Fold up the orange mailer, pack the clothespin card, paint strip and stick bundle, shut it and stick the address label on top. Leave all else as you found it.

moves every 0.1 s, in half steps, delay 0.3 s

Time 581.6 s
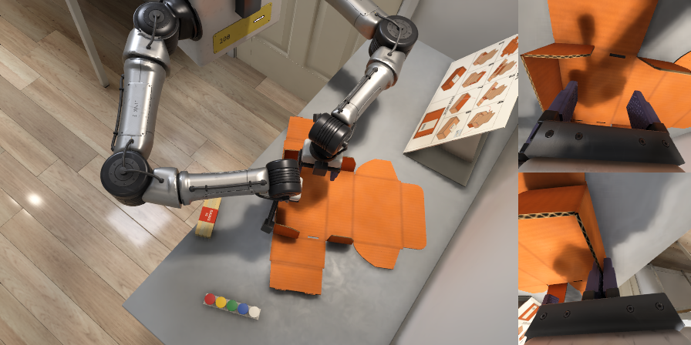C562 R527746366504597526401501514003e443703353 L553741382500600500599500485079e596693450

L583500541
L550502526
L517502510
hold
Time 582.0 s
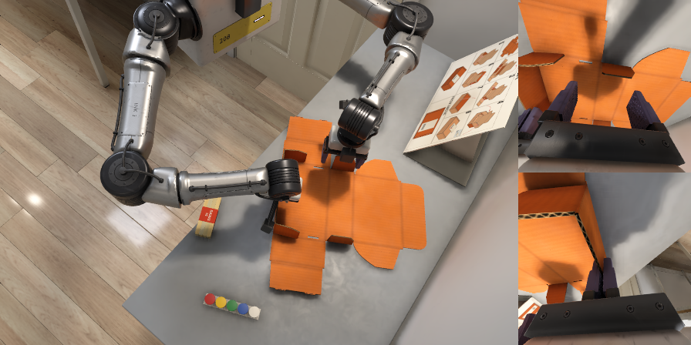C562 R527746366505597526401501514003e443703353 L569737389500600500599500485079e606690460

hold
hold
hold
hold
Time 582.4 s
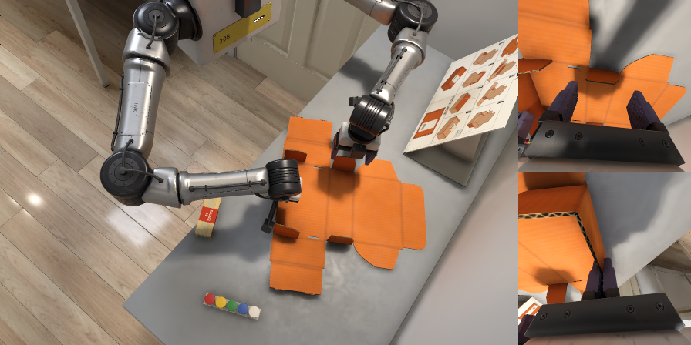C562 R527746366505597526401501514003e443703353 L574737391500600500599500485079e610690464

L498502502
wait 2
L500500502
hold
L500514502
L500540502500498500500e498512498
L498560502500496500500
L498564502
L490552503500498500500
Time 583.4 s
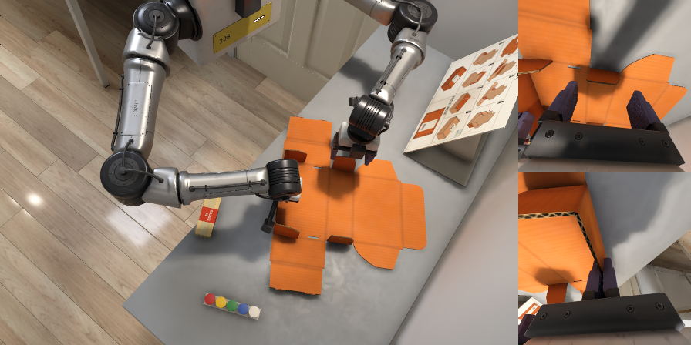C562 R527746366505597526401501514003e443703353 L574738391500600500599500485079e610691464

L478524504
L469502505
L471490506
L467484505
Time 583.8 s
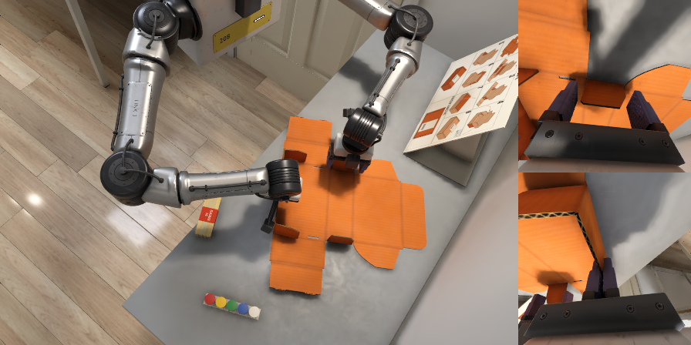C562 R527746366505597526401501514003e443703353 L573750391500600500599500487079e609697464

L465480507
L463478507
L461478507
L457482506
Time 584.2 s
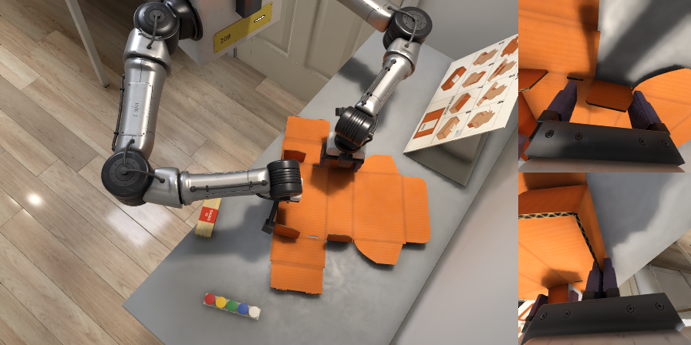C562 R527746366503597526401500512003e443703353 L568749391501600500599499487081e608696462

L453486508
L449490510
L447494509
L447502509
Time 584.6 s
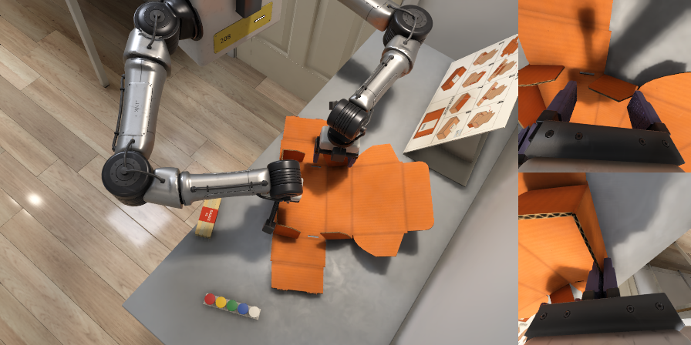C562 R527746366503597526401500512003e443703353 L563743392502600499599498487081e607693461

L449508510
L459510509
L479510506
hold
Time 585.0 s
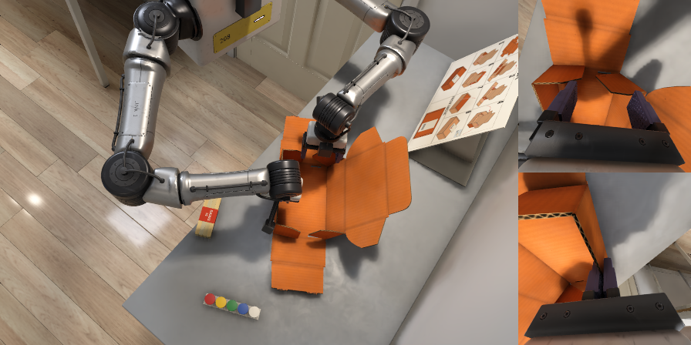C562 R527746366503597526401500512003e443703353 L554740393502600499599498487080e604692457

hold
L486510501502498504500
L478514500502494504500e489502489
L482516500500496502500e491502491
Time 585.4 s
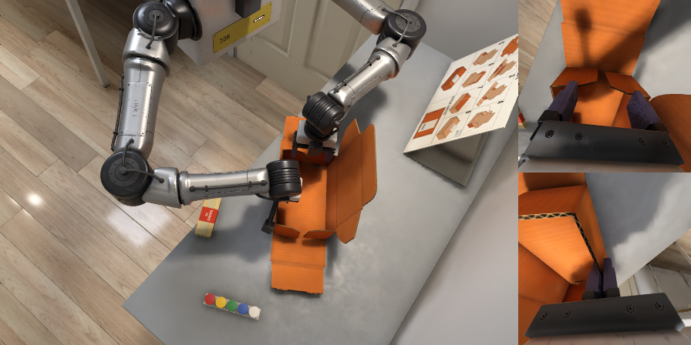C562 R527746366503597526401500512003e443703353 L549740394501600500599499487079e602693456

R500514502500506500540 L494518501
R500508498500502500540 L496520502
R500502496500498500540 L498524500
R501500494498500500540
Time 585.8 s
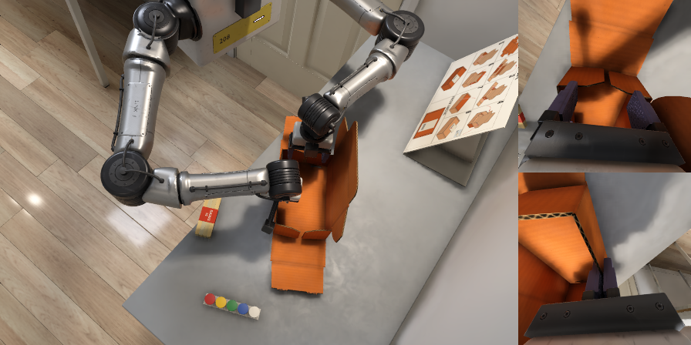C562 R527746366503597526401500512003e443703353 L546741393501600500599499490079e600692454

R498496498500502500540
R498494500500502500532
R498488500
R498458498
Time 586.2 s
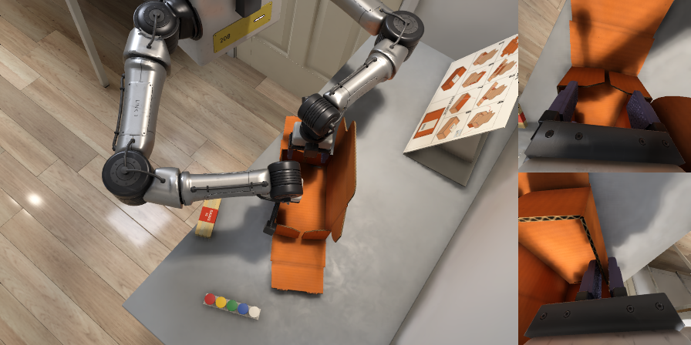C562 R527746365503597526400500510019e444703353 L546741393501600500599499489078e600693454

R499432490500502500500e503462494
R501438464498514502500e500466496
R504462436497530506500e502480498
R507486418495542506500e506486499
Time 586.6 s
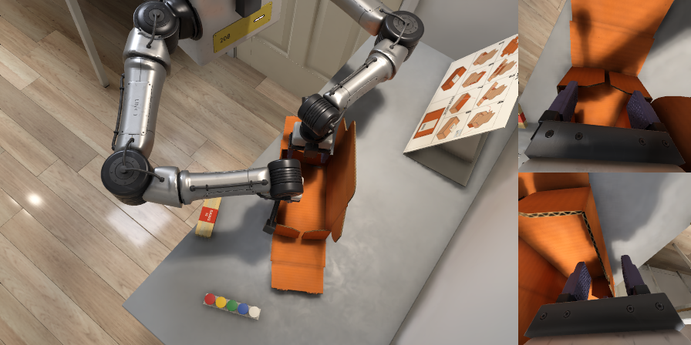C562 R527742365503597526401500511051e444701353 L546741393501600500599499489078e600693454

R508498412493550507500
R508502410493554507500
R508504410493556507500
R510506411493556507500
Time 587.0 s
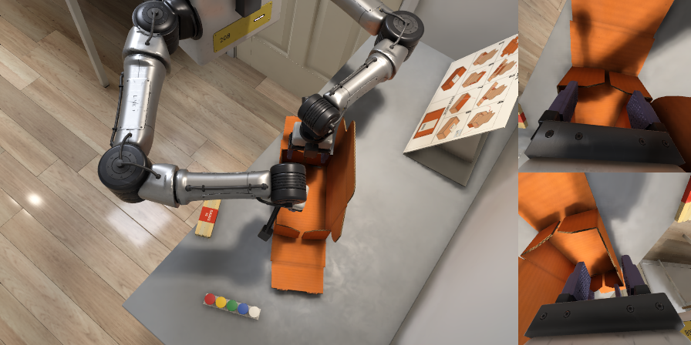C562 R528733353505597523405498530051e445696352 L546741393500600500599500489078e600692454

R512508411493554509500
R516512411491554509500
R516516413491554507500
R516518413491556507500
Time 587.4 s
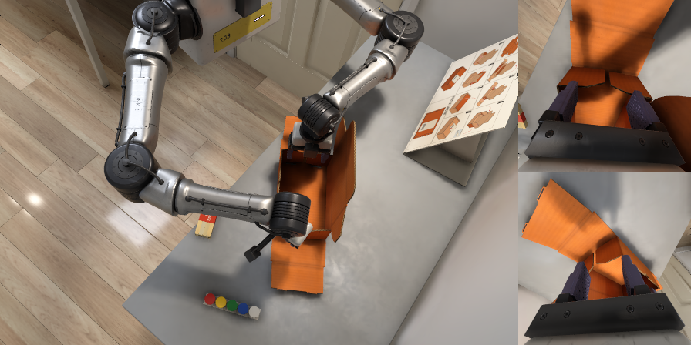C562 R529733334507598516424495565051e449695352 L546741393500600500599500489078e600692454

R516518413491556509500e570488508
R517516417491552507500
R517516419491550507500
R512536435493552507500
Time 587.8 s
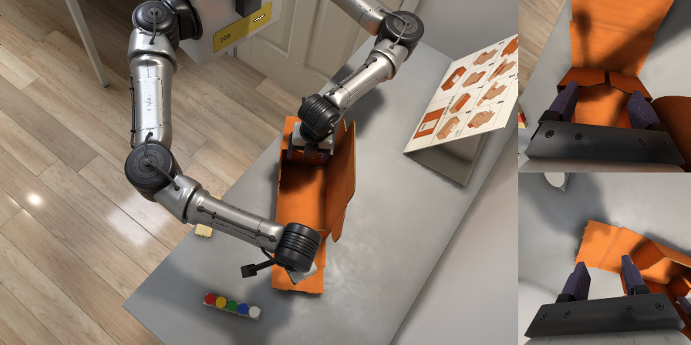C562 R533736315506599509456495590051e460694352 L546741393500600500599500489078e600692454

R508558455493552507500 L500524502
R502550476494536505500
R501524492496516504500
hold
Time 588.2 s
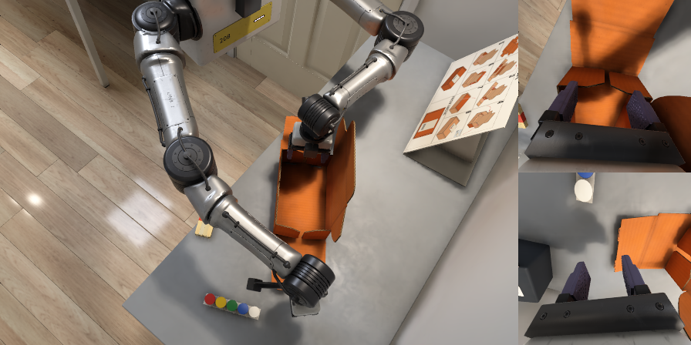C562 R536740298503600503494497600051e479693356 L546741393500600500599500489078e600693454

hold
hold
hold
R498502504
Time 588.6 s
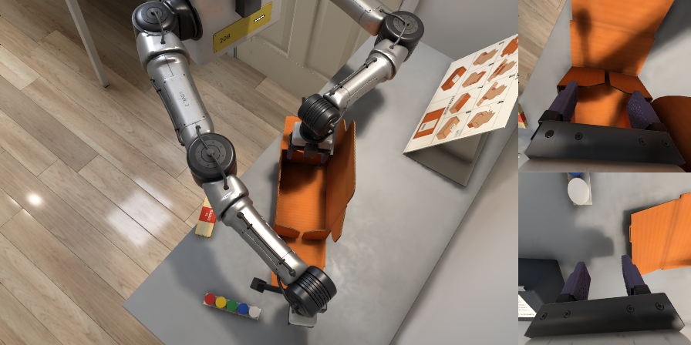C562 R536747295500600500511500599051e487695360 L546741393500600500599500489078e600693454

hold
hold
hold
R498522504
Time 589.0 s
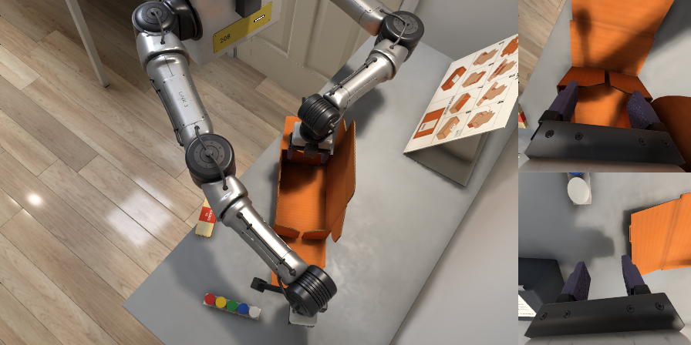C562 R536747295500600500511500599051e486695360 L546741393500600500599500489078e600693454

R497542506
R495550506
R497544506
R499526512
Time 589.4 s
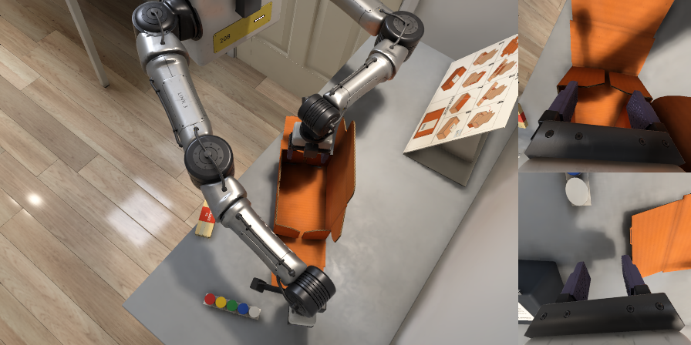C562 R536750295500600500511500599051e485696359 L546741393500600500599500489078e600693454

R500504522
R498480524
R500464524
R501460530e461476487
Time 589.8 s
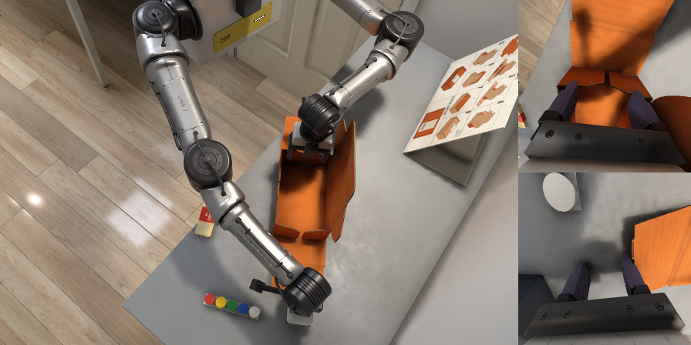C562 R536757297500600500511500599051e485701360 L546741393500600500599500489078e600693454

R501462536
R503468540
R502472542
R504478547
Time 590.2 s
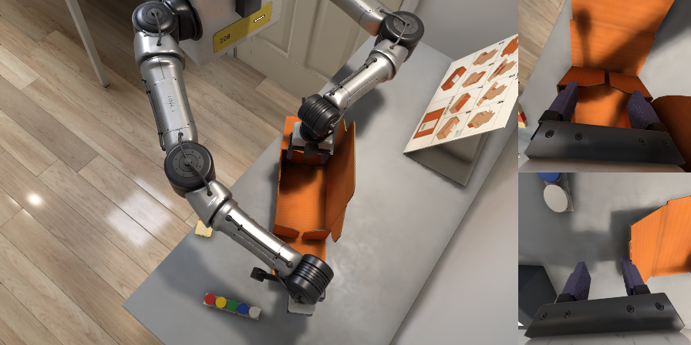C562 R536749302500600500511501599051e475698356 L546741393500600500599500489078e600693454

R504484549502500500500
R504484551514500499500
R504482551526500496500
R504484549532502497500
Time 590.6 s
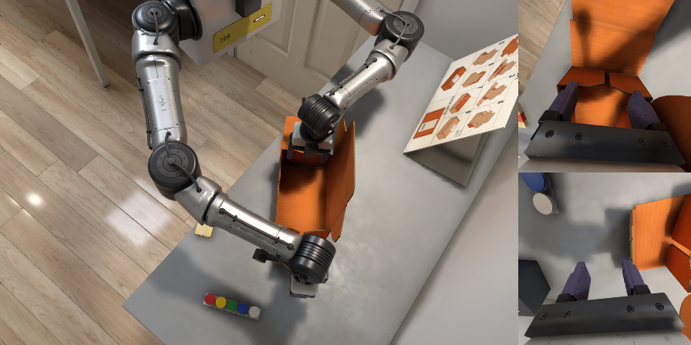C562 R537743311500600500510500599051e468695354 L546741393500600500599500489078e600693454

R504490549534500497500
R506496551537500495500
R504500551539500495500
R504504552538500497500
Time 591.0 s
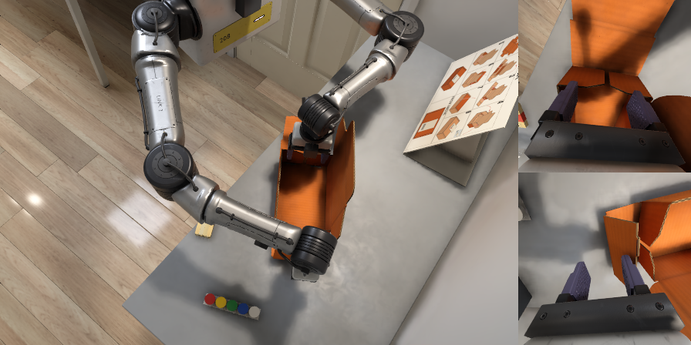C562 R538739321502598518511482598051e467695354 L546741393500600500599500489078e600693454

R504508552536500497500
R506512553532500497500
R504516551524500498493e494518501
R504518549504502500500
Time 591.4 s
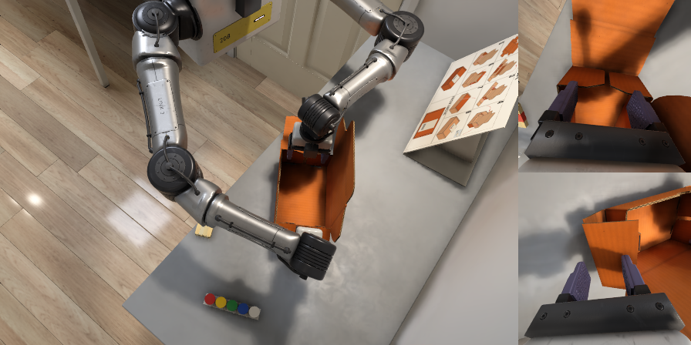C562 R539739331504590544509456589051e468699354 L546741393500600500599500489078e600693454

R502520544486502501500
R501526536474500502500
R500532524466500503500
R501536516464500503500
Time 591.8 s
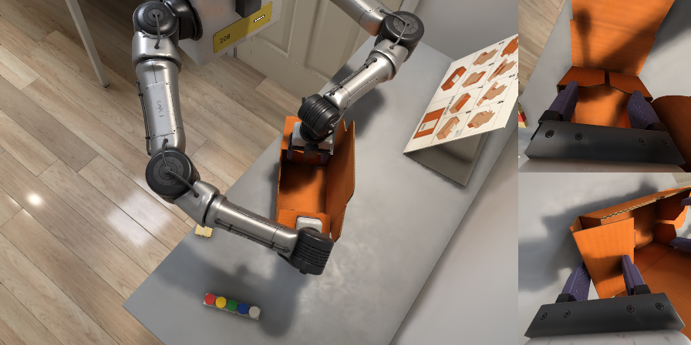C562 R541742341506585553509447584052e466703354 L546741393500600500599500489078e600693454

R499536510464500503500
R499534506461500505500
R498530502461500505500
R498522500461500505500
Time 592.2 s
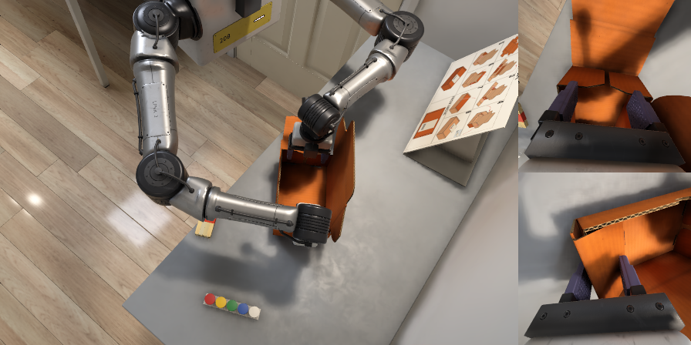C562 R541748345504595530510470595045e461703354 L546741393500600500599500489078e600693454

R496516496461500505471
R497508490461500505500
R497500486464500503500
R497498486476500502500
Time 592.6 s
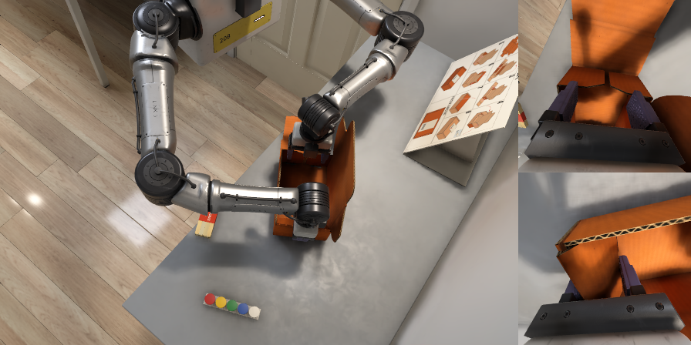C562 R541753345500600502511498599045e460703354 L546741393500600500599500489078e600693454

R497500484
R495502484
R496500482
hold
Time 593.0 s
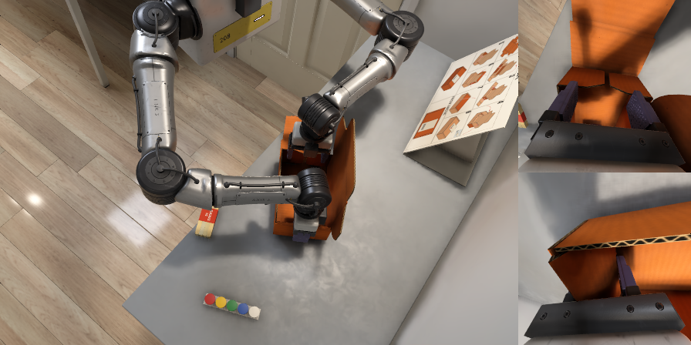C562 R541754343498598481510519598036e460701353 L546741393500600500599500489078e600693454

R495500488
hold
hold
hold
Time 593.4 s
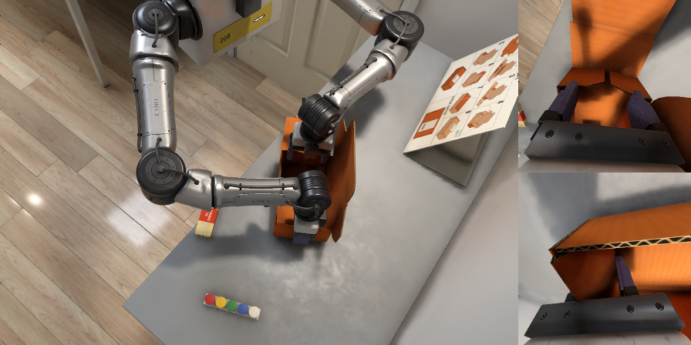C562 R541754342498598482510519598033e460701353 L546741393500600499599500490079e600693454

hold
R497502494
hold
hold
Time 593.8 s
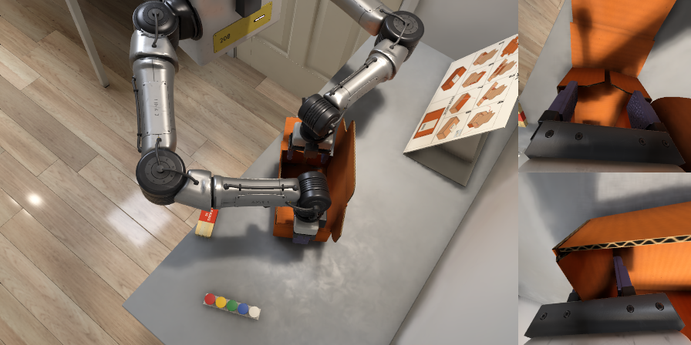C562 R541754341498598482510518598028e460701353 L546741393500600499599500490079e600693454

hold
hold
R498510504496502500494
R498518504e502500500
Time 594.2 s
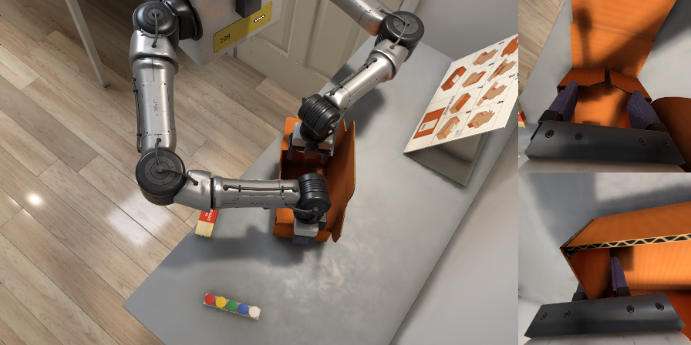C562 R541754340498598482510518598021e460701353 L546741393500600500599500490079e600693454

R497524506
R497526506
R497534508
R497540510496500502500
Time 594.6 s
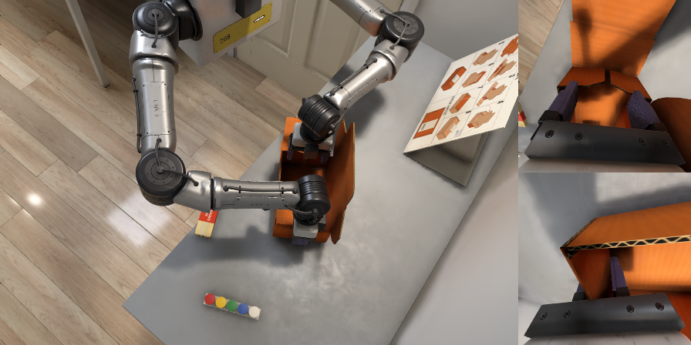C562 R541755340498598482511518598020e460702353 L546741392500600500599500489078e600693454

R497540510
hold
hold
hold
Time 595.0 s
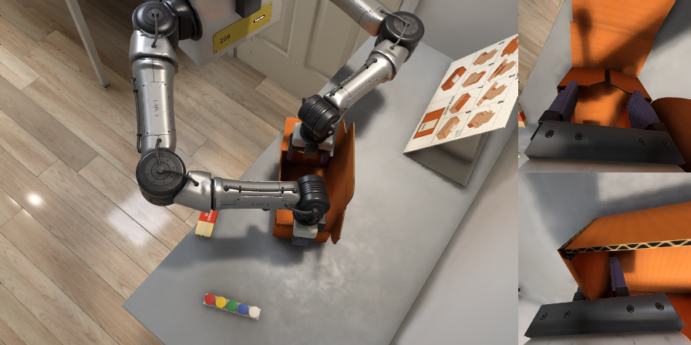C562 R541756340498598480511520597019e460701353 L546741392500600500599500489078e600693454

L498518498
L497508488
L493484491
L489460507500496500473
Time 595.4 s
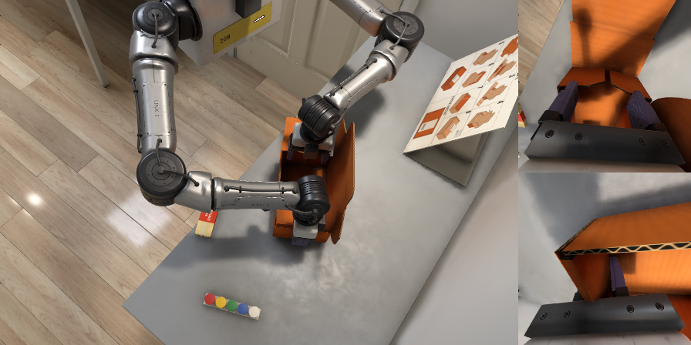C562 R541756340498598480511520597019e460702353 L546741392500600500599500489078e600693454

L489454535500484500500
L489468557500470500500
L488486569500458500500
L490498573500450500500
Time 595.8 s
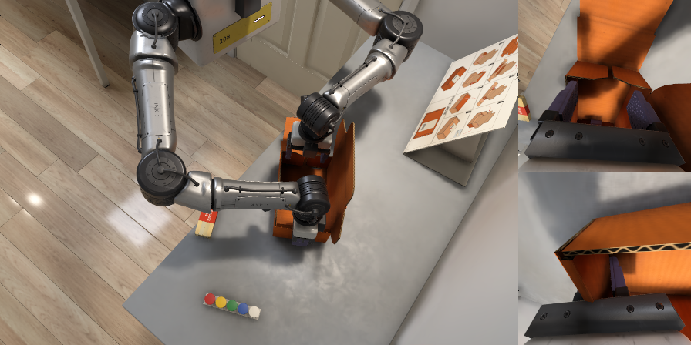C562 R541756340498598480511520597019e461702353 L544736391500600500600500492079e599691452

L493506576502446500500
L499508576502446500500e527500530
L506512575502444500500e529500535
L512512573502444502500
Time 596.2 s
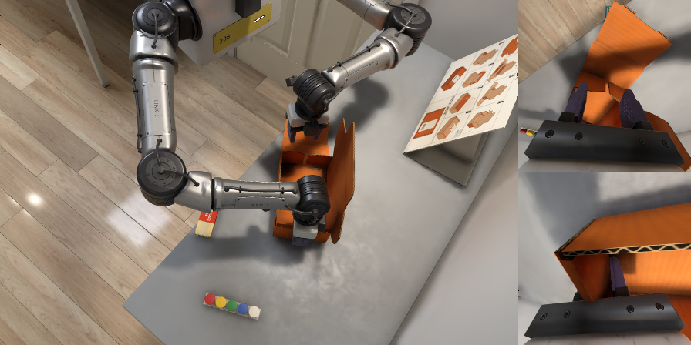C562 R541756340498598480511520597019e461702353 L542733405500600499597500524052e604689457

L518514572502446502500
L522516572502446500500
L522514570500446500500
L522516570500444500500
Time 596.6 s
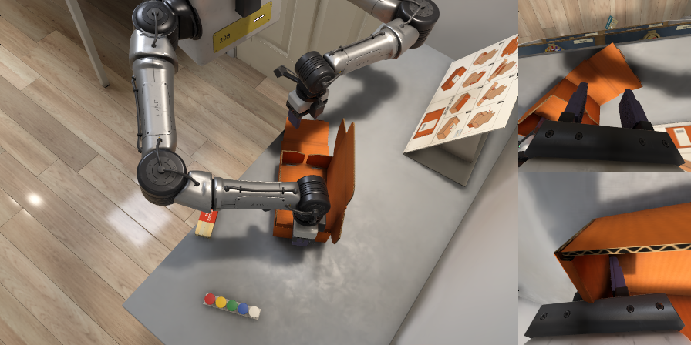C562 R541756340498598480511520597019e461702353 L544735420500600499579501561052e611689465

L520520570502444500500
L518526566502446500500
L514540549502446500500
L507552531502448500500
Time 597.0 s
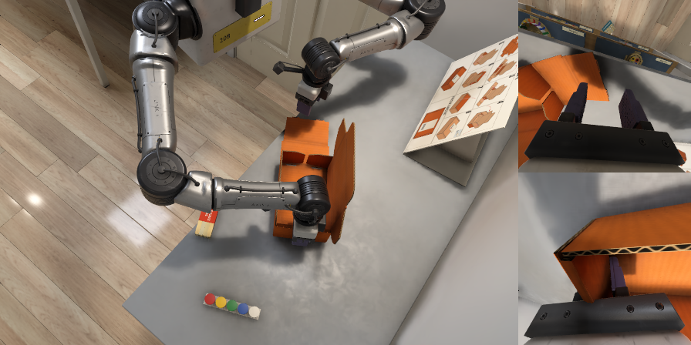C562 R541756340498598480511520597019e461702353 L549738433500600499548501588052e618692476

R495532510498500500500 L503538516502468500500
hold
L500502504500498500500
hold
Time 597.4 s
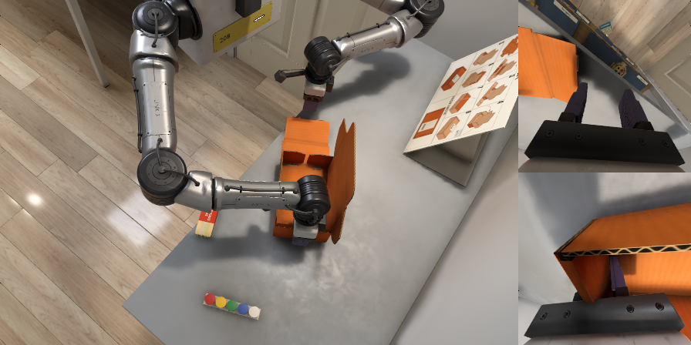C562 R541756340498598480511520597019e461702353 L552746442500600500512500599052e622698484

hold
hold
hold
L497502508e500494498
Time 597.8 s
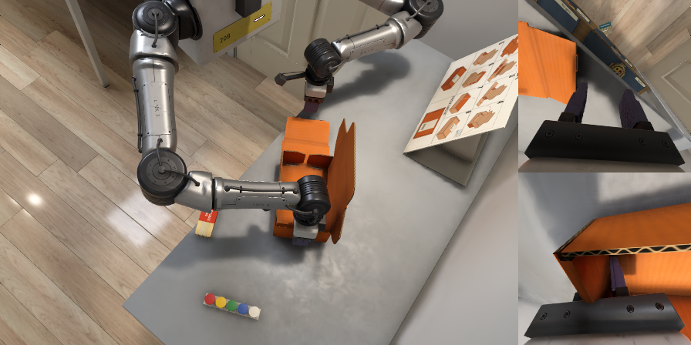C562 R541756340498598480511520597019e461702354 L552747441500600500510500599052e622700485

L497502512
hold
hold
hold
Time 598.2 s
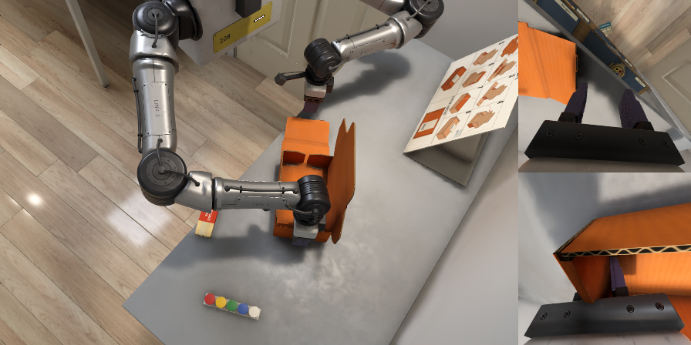C562 R541756340498598480511520597019e461702353 L552747442500600500510500599052e622699484

L500522502500502500500
L502540498
L502548498
L502544498500502500500
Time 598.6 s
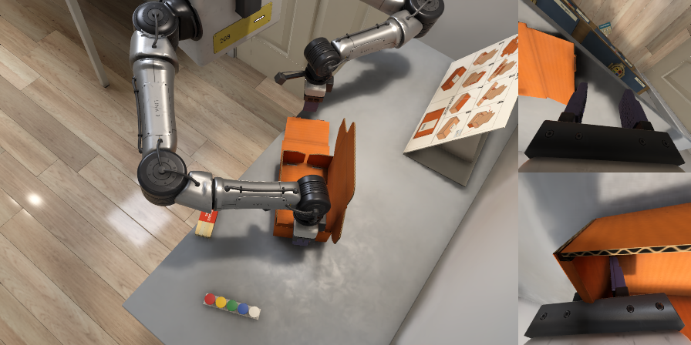C562 R541756340498598480511520597019e461702353 L552747442500600500511500599052e622699485

L499528492
L495504484
L496478482
L497462484
